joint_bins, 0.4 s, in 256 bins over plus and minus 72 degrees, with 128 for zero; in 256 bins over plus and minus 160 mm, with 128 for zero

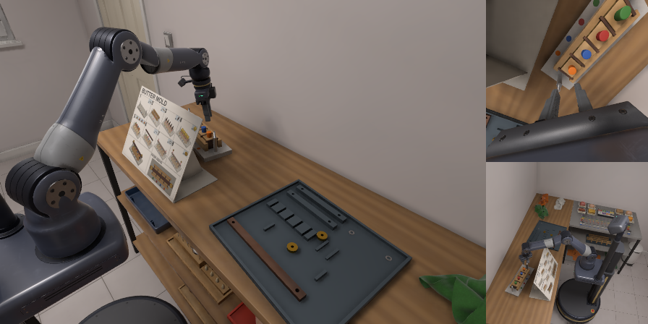R joints -20 54 47 -6 76 65, 645 190 170, 8 -7 -99, 69 72 0, 31. Torso joints 575. Base. Camera 70 -660 649, 55 61 -57, 74 -67 0

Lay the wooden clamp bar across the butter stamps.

142 108 150 130 127 130 73 128 128 128 128
